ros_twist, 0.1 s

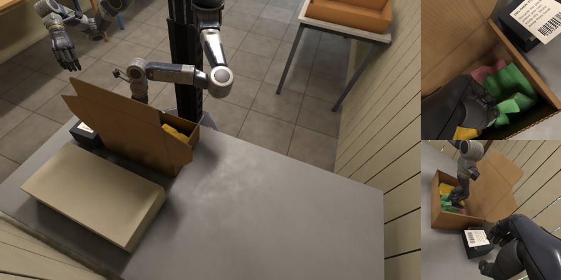R 409 -244 1013, 19 25 -95, 58 75 31, 40, tips 15 20 124, 21 74 126, 4 74 125, -13 75 122, -28 77 109. L 434 69 871, -41 0 -91, -91 0 41, 0, tips 17 -40 125, 21 -54 126, 2 -46 125, -13 -47 122, -28 -49 109. Base. Camera 956 582 1642, -55 -21 -81, -40 92 4

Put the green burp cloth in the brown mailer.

right_twist: {linear: {x: 0.000, y: 0.000, z: 0.000}, angular: {x: 0.00, y: 0.00, z: 0.00}}
right_gripper: {position: 0.040}
right_thumb: {thumb_x: 0.000, thumb_y: 0.000, thumb_z: 0.000}
right_index: {index_x: 0.000, index_y: 0.000, index_z: 0.000}
right_middle: {middle_x: 0.000, middle_y: 0.000, middle_z: 0.000}
right_ring: {ring_x: 0.000, ring_y: 0.000, ring_z: 0.000}
right_little: {little_x: 0.000, little_y: 0.000, little_z: 0.000}
left_twist: {linear: {x: 0.031, y: -0.014, z: -0.026}, angular: {x: 0.03, y: -0.04, z: 0.01}}
left_gripper: {position: 0.000}
left_thumb: {thumb_x: 0.000, thumb_y: 0.000, thumb_z: 0.000}
left_index: {index_x: 0.000, index_y: 0.000, index_z: 0.000}
left_middle: {middle_x: 0.000, middle_y: 0.000, middle_z: 0.000}
left_ring: {ring_x: 0.000, ring_y: 0.000, ring_z: 0.000}
left_little: {little_x: 0.000, little_y: 0.000, little_z: 0.000}
cmd_vel: {linear: {x: 0.000, y: 0.000}, angular: {z: 0.00}}
